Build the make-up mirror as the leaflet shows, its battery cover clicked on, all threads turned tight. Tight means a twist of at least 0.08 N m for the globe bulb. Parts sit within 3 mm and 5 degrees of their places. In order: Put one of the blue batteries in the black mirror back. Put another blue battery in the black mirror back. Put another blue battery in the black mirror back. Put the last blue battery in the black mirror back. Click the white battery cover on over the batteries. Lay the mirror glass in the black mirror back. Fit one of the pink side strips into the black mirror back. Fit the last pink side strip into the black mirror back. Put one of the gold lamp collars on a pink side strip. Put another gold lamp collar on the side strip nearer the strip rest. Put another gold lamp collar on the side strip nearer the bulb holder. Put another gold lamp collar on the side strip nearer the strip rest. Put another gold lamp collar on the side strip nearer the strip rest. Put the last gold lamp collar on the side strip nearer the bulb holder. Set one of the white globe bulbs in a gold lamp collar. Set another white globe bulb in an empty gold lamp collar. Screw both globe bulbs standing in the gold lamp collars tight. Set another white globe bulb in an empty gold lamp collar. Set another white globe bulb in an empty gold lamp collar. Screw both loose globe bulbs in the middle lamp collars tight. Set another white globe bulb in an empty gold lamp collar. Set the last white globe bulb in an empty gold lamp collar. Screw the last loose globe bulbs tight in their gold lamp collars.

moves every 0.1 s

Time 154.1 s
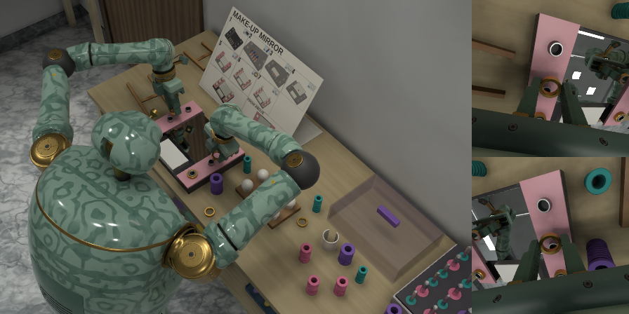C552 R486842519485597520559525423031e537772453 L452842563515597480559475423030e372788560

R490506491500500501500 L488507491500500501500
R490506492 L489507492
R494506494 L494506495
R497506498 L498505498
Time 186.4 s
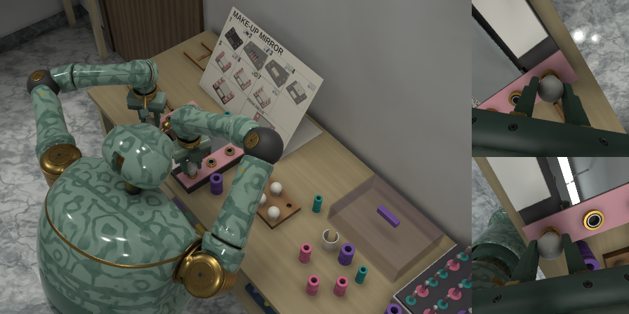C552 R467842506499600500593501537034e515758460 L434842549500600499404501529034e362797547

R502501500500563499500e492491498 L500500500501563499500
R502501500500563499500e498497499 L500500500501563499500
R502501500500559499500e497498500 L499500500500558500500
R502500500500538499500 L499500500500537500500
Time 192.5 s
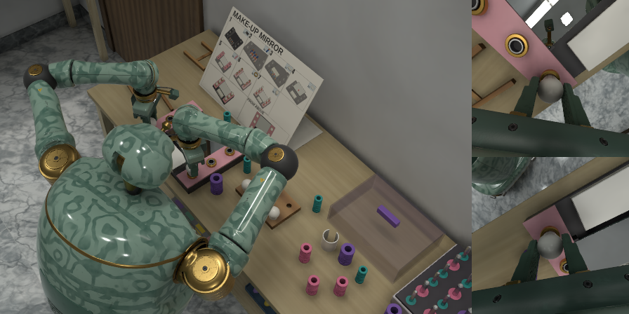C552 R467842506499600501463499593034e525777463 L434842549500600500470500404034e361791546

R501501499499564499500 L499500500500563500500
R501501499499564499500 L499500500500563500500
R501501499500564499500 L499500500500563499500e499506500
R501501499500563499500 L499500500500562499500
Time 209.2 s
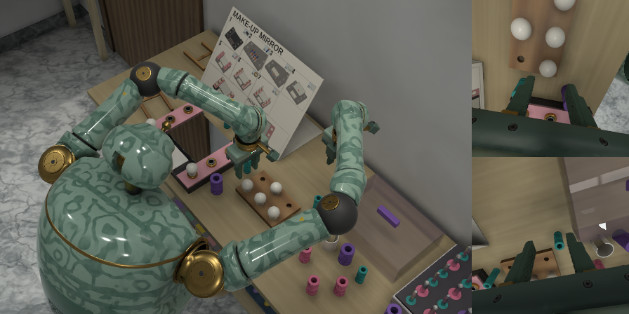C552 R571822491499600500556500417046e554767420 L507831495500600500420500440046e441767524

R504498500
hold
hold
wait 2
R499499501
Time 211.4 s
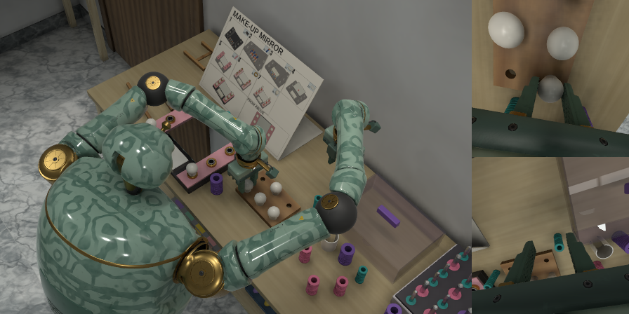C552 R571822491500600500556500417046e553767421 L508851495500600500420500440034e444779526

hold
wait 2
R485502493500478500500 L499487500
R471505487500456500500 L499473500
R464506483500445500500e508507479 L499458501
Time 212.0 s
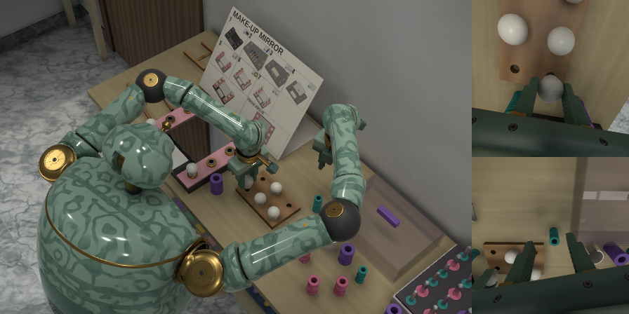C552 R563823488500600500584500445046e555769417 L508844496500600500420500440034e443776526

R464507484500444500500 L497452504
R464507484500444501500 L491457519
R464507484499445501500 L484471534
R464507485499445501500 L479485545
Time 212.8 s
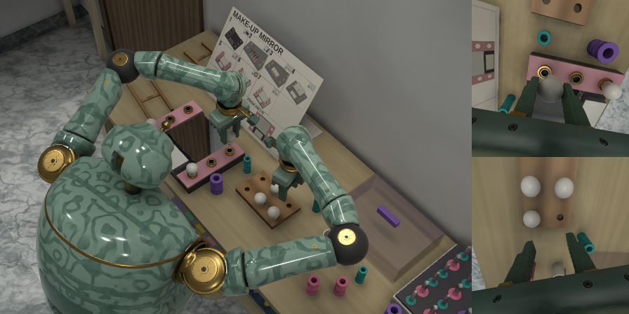C552 R534829475501600500552499586046e560779408 L494828525500600500420500440034e424769538

R466507485499448501500 L493500511500500500500
R479504489499467501500
R492501495500487500500
R498500499500498500500
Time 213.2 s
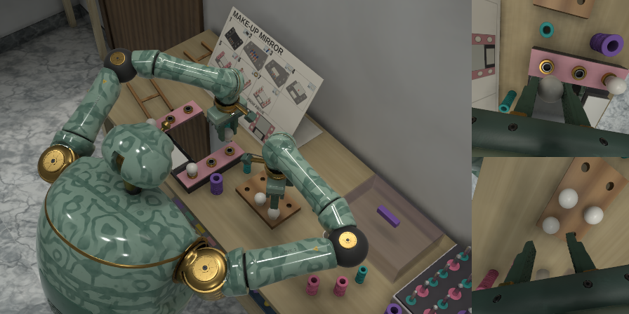C552 R526831472500600500515500599046e561783409 L494828526500600500420500440034e422770539

L500499500
R499503500
R500517501
R500534501500500501500
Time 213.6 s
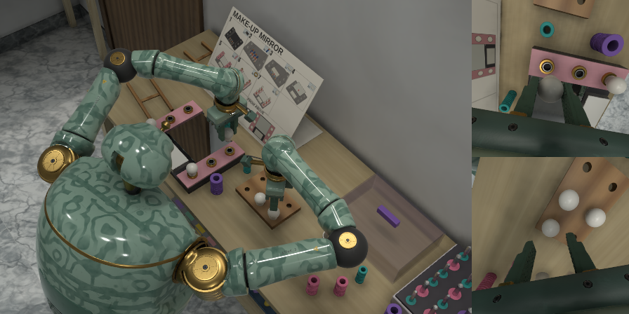C552 R526836472500600500515500599046e561784409 L494828526500600500420500440034e422770539

R500540500
R499536500
R499527500
R499518499
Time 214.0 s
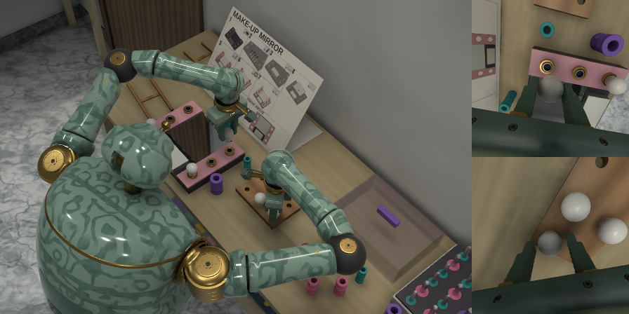C552 R526850473499600500515500599046e562794410 L494828526500600500420500440034e422770539

R499508499
R500502499
hold
hold
R499499500500500500485
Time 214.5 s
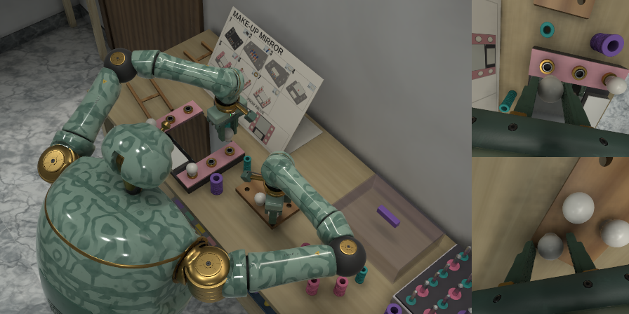C552 R526851472499600500515500599046e562795409 L494828526500600500420500440034e422770539

hold
hold
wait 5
R501500499
hold
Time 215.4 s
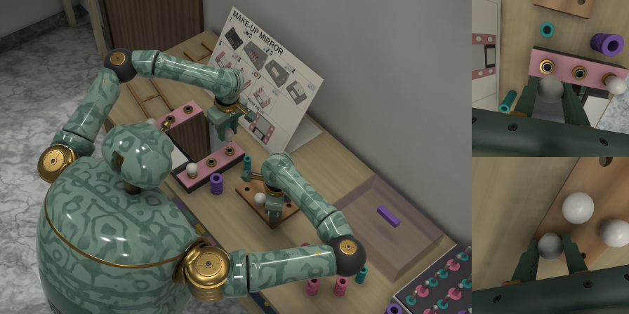C552 R526851472499600500515500599034e562795409 L494828526500600500420500440034e422770539

hold
hold
R499486499 L492497503500477500500e494486498
R499471500 L485495507500454500500
R499455501 L480493509500443500500
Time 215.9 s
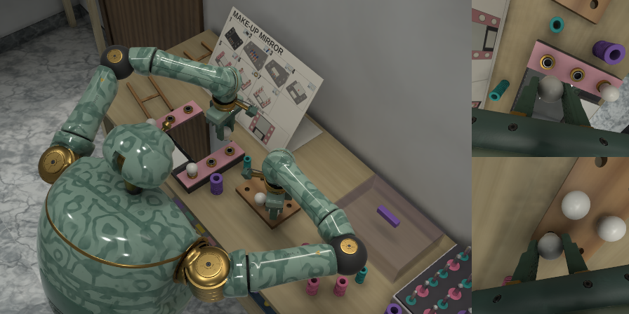C552 R527846472499600500515500599034e562792409 L491827527500600500442500419034e419765538

R498449504500497500500 L480493510500443500500
R496459509499480500500 L481494510500443501500
R493474514499461500500 L481494509500442501500e482486498
R491488518500447500500 L481494509500443500500e481493502
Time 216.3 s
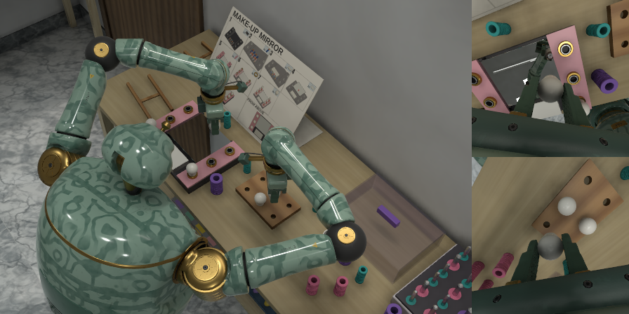C552 R525829476499600499487501599034e560784414 L483825531500600500521500402034e412757537

R490495521500442500500 L481494510500443500500e481500506
R489498524500439500500 L481494509500443500500e480501506
R488499526501439500500 L480495509499443500500e481499504
R489500524501439500500 L480495510500442500500e481498503
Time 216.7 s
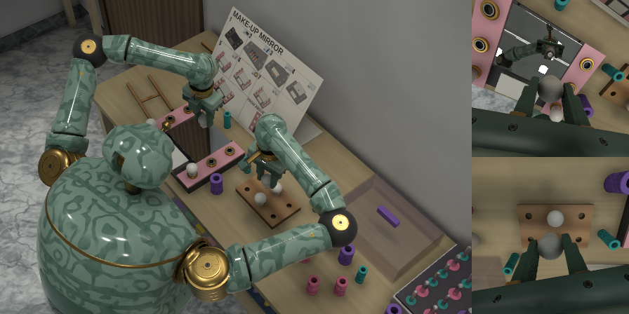C552 R521828486500600499417500555034e557791426 L475823536501600500585500448034e403756539

R490500522501440500500e490514525 L481493509500442501500e481500504
R490500520500439500500e490506522 L481494509500442501500e481502504
R490500521500439500500e490501521 L482495509500446500500e483497500
R490499522501438500500e489501520 L488497506500465500500
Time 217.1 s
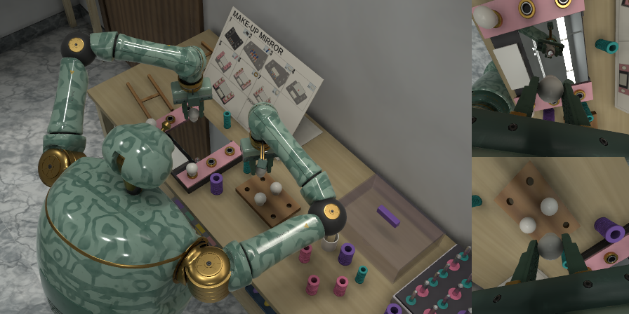C552 R517828493500600499402500482034e553794436 L469821539500600500598500518034e395756540

R490499520501443500500e488506520
R494499512500463500500 L500499499500498500500
R497500505
L500499499500500500500
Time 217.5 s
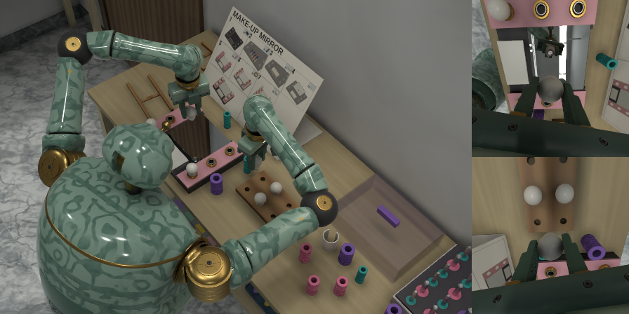C552 R514828501500600499433499426034e549796442 L467821541500600500593500538034e394755539

R499499499501500500500
hold
R500500499
hold
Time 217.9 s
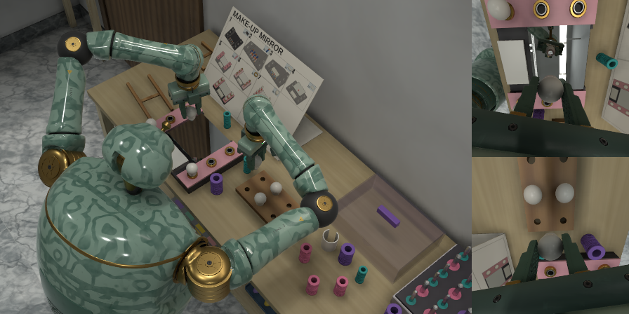C552 R514828500500600500433500426034e550796442 L467820540500600500593500538034e395755539

hold
B500503499
B499510495
B498521488
B496532482
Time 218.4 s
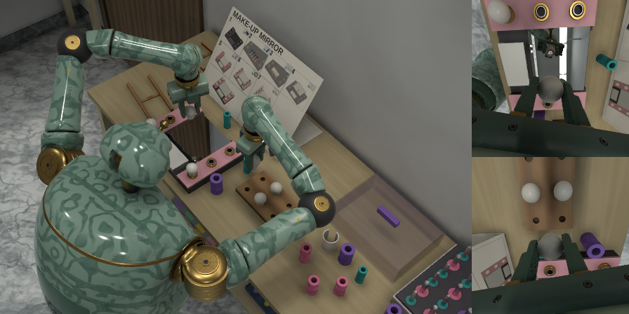C552 R512828501500600500432500427034e547796442 L466820542500600500593500536034e393755542

B495542477
B495550472
B495556468
B495559467
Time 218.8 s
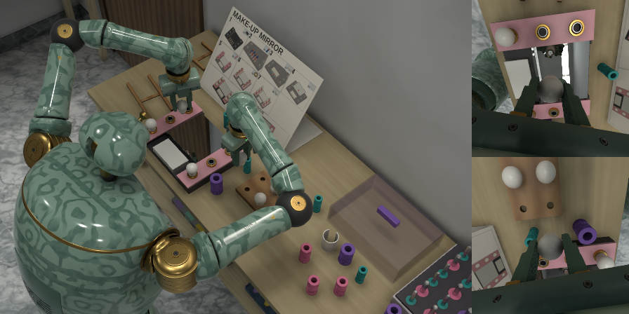C552 R504828503500600500427500432034e532796443 L460820547500600500595500530034e387755554

B495560467
B495560467
B494556469
B495551472
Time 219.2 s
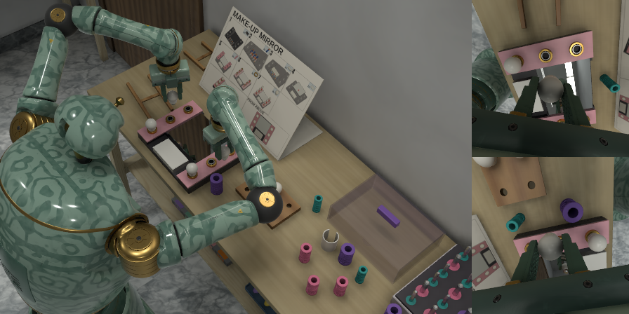C552 R490828510500600500420500440034e514796445 L451821558500600500598500520034e380755570

B496543476
B497534481
B497523487
B498511493
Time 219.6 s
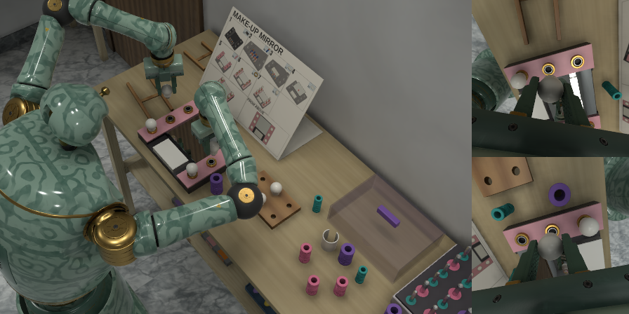C552 R483828513500600500417500445034e504796448 L447821564500600500599500514034e377755580

hold
hold
hold
hold
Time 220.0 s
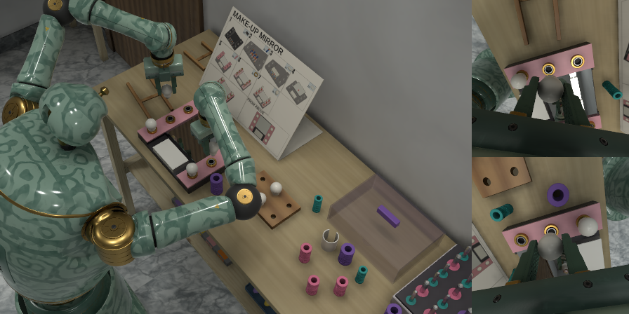C552 R483828513500600500417500445034e503796448 L447820563500600500599500514034e377755580

L499499500
hold
hold
R500508500 L499515500500496500500
R500517500 L499531499500492500500
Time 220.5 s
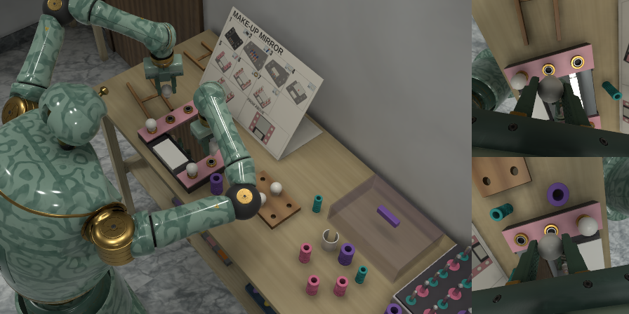C552 R483828513500600500417500445034e503797448 L447821563500600500599500514034e377756581

R501523500 L499540499500490500500
R500520500 L499537500500490500500
R499512500 L499523499500493500500
R499504500
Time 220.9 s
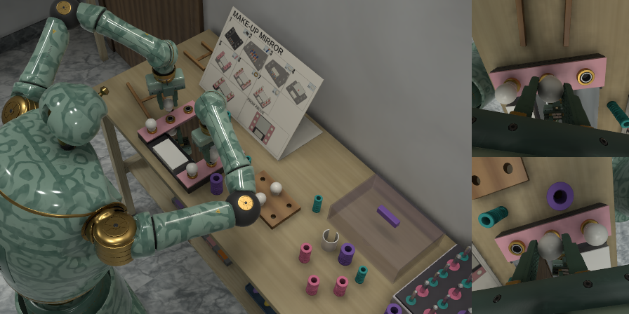C552 R483837513500600500417500445034e503804447 L447837563500600500596500528034e380761583

hold
L499499500
R499500500 L500500499
R496504505499500500500 L501503492
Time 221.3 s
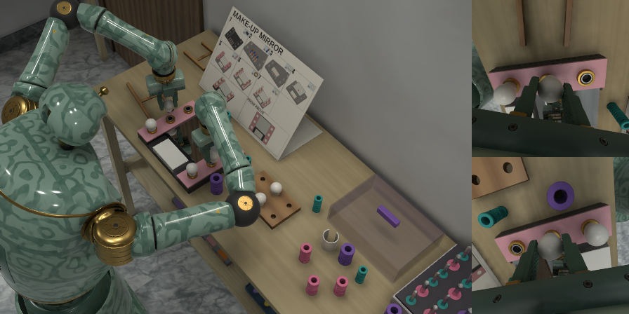C552 R483838513500600500417500445034e503804447 L447837563500600500596500529034e380761583

R493507510 L502506485500500499500
R494508508499500500500 L502507488
R497507503 L501507495
R499506500 L500507499
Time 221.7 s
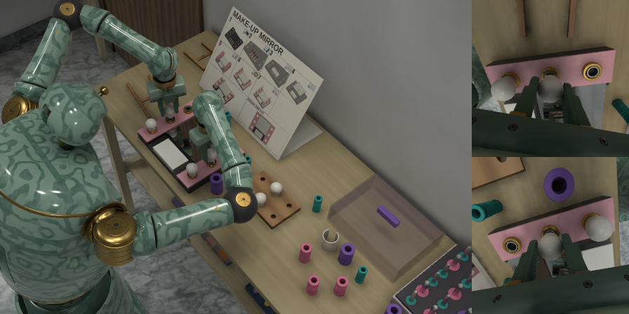C552 R481841516500600498417499445034e501806451 L448840559501600500596499529034e382761582

R500506500 L499507500
hold
hold
R500502500501524500500 L499501499500525500500
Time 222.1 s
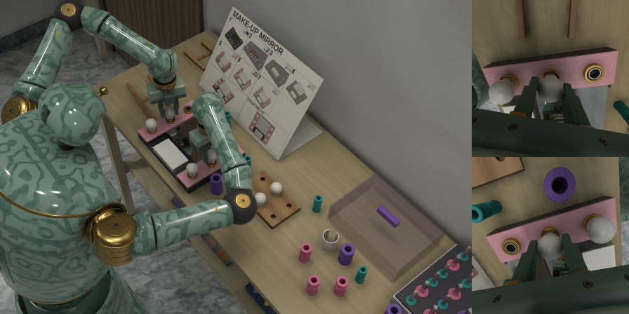C552 R482842516500600499417499445034e501807451 L448841559501600500596499529034e383762582

R500501500502549500500 L499501499500550500500
R500501500501562500500 L499501499500562500500
R500501500500564500500e503481496 L499501499500563500500
R500501499500564500500 L499501499500564500500
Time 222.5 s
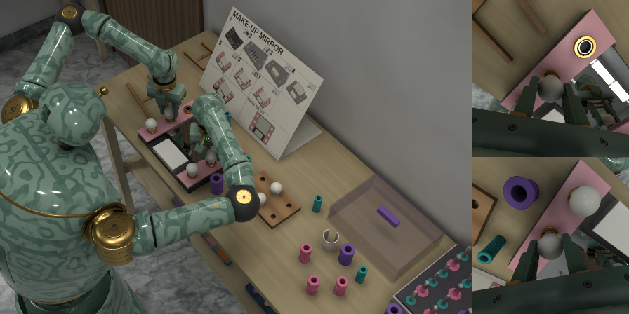C552 R481842516499600500402499519034e503800448 L447841559501600500589499453034e382770586

R500501499500563499500 L498501499500564501500
R500501499500563499500 L498501500500564501500
R500501499499563500500 L498501500500563500500
R501501499499563500500 L498501500500563500500
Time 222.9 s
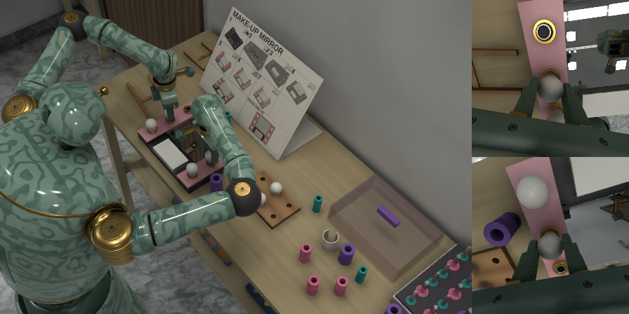C552 R481842516500600501454499589034e503791447 L447841559501600500519500402034e381778589

R501501499499563500500 L498501500500563500500
R501501499500563499500 L499501500500563501500
R501501499500562499500 L499501500500563501500
R501501499499563500500 L499501500500564500500
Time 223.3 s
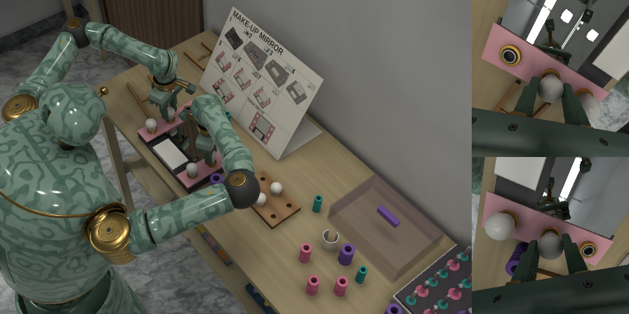C552 R481842517500600501540499592034e502782447 L447841560500600500435500424034e382786591

R501501499499563500500 L499501500500564500500
R501501498499563500500 L499501500500564500500
R501500498500563500500 L499501500500564500500
R501500498500564500500 L499501500500564500500
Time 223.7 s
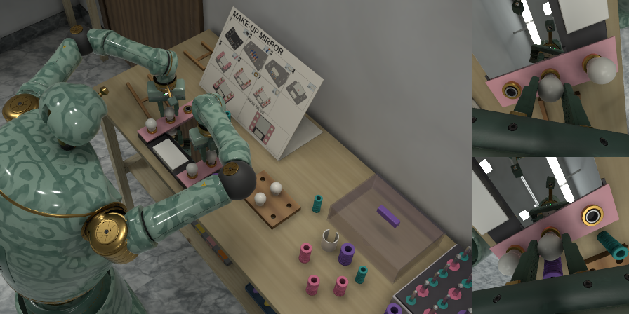C552 R481842517499600501596500526034e499773448 L448842560500600500400500503034e382794591

R501500498499563500500 L499501500500563500500
R501500498499563500500 L499501500500564500500
R501500498499563499500 L499501500500563500500
R501500498499563499500 L499501500500564500500
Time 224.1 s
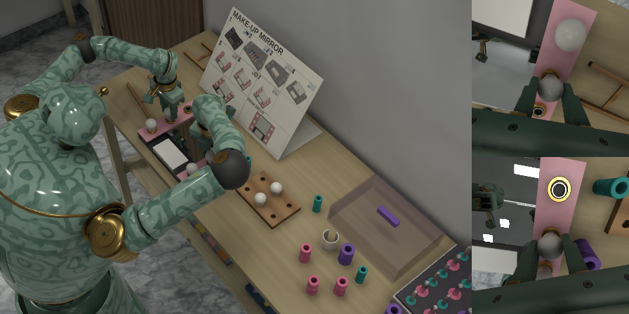C552 R481842517499600501580501440034e495764449 L448842560500600500441500580034e383801591

R501500498499562500500e492487503 L499501500500563500500e504524496
R501500498500563499500e498497501 L499501499500564500500
R501500498500559499500e499499500 L499501499499560500500e502515497
R501500498499539500500 L499501499499539500500
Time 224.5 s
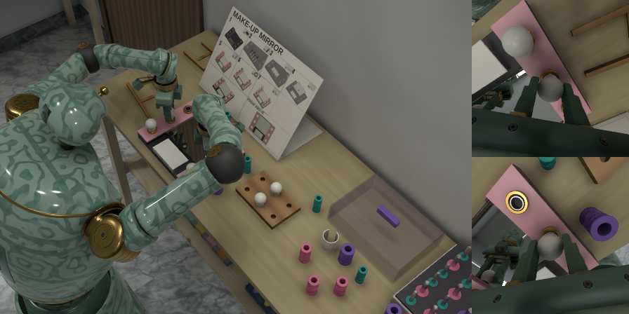C552 R481842517500600501507501400034e493761450 L448842560500600500523499597034e385809589

R501500498499516500500 L499501499500516500500
hold
hold
R501500498500499499510 L499501500500501500510
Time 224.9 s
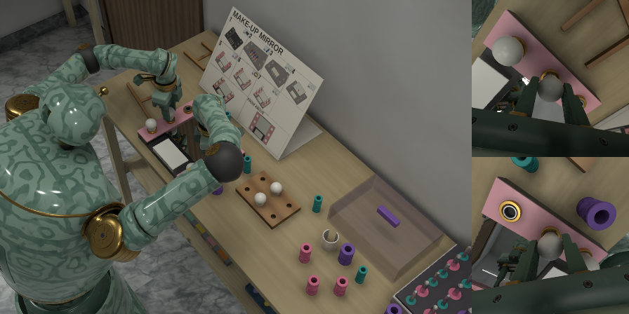C552 R481842517499600500492500400034e492760450 L448842559501600500536499593034e385810589

hold
hold
hold
R499499500500496500500 L499499499500495500500
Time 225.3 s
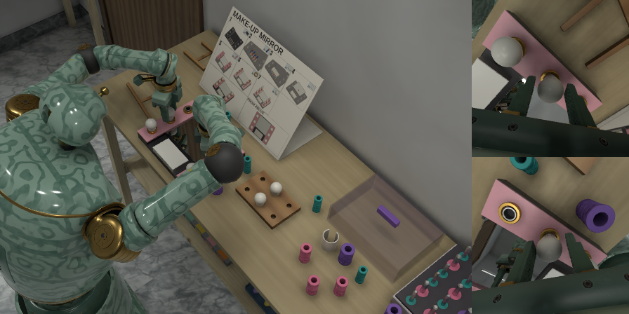C552 R482842516500600500493501400044e492760450 L448842559501600500537499593044e385810589

R499500500500475500500 L499499499500475500500
R499500500499452500500 L499499500500452500500
R499500500499440500500 L499499500500440500500
R499499500500439500500 L499499500500438500500
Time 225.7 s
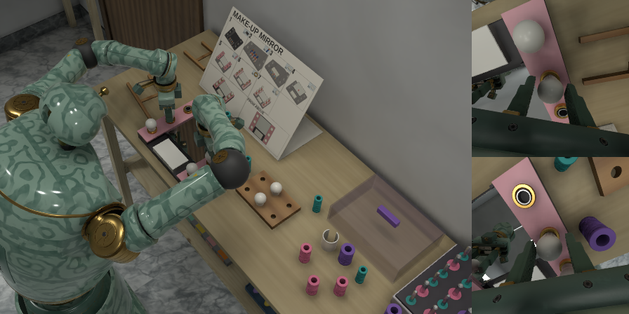C552 R481843516500600500547500412044e496766449 L447842559500600500481500598044e384804590

R499499499500438500500 L500499500500438500500
R499500499500437500500 L500499500500438500500
R500500500500437500500 L499499500500437500500
R500500500500438500500 L499500500500438500500
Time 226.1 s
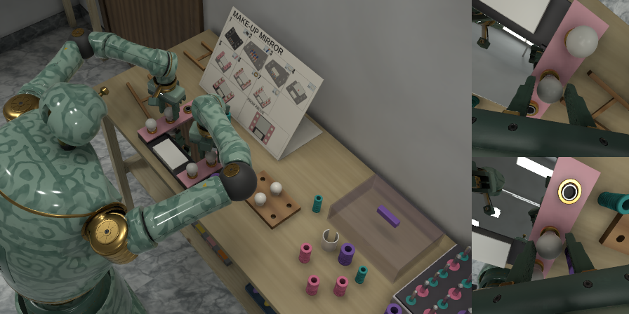C552 R481842516500600500598500482044e500776447 L447842560500600500412500547044e382795591

R500499500500438500500 L500499499500438500500
R499500500499438500500 L500499499500438500500e499485499
R499500500500438500500 L500499499500438500500
R499500500500437500500 L499499500500437500500
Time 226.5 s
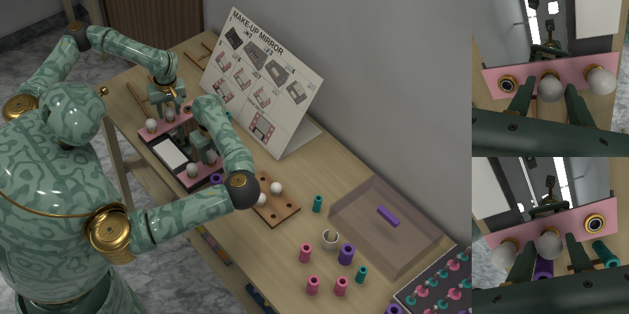C552 R481842516500600500576500565044e502785447 L447842559500600500408500461044e382788591

R499499499500437500500 L499499500500437500500
R499499500500438500500 L499499499500438500500
R499500500500438500500 L500499499500438500500
R500500500500438500500 L500499500500438500500
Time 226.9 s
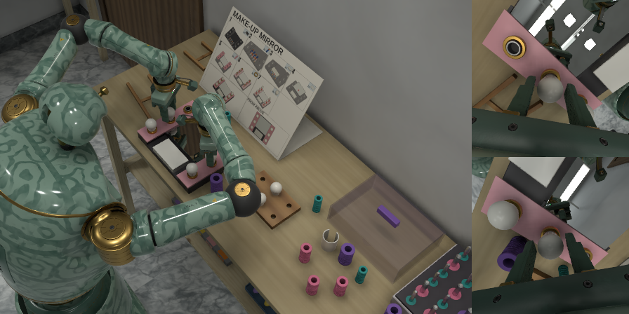C552 R481842516499600500497500600044e503794448 L447842559500600500473500404044e381780590

R500500500500438500500 L500499500500437500500
R499499500500438499500 L499499500500437500500
R499499500501437499500 L500499499500437500500
R499499499500438500500e496524504 L500499499500438500500
